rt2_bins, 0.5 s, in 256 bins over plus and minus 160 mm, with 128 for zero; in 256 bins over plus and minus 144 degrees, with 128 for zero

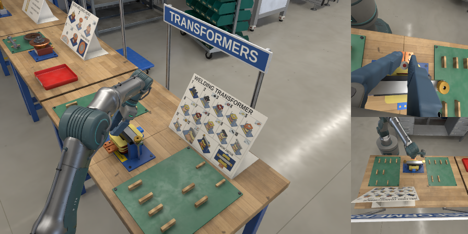R 435 425 140, -51 14 -85, 16 99 6, 18. Base. Camera 114 -413 929, 48 61 -63, 81 -59 4

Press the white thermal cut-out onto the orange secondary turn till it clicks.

0 112 144 94 128 128 135 255 128 128 128
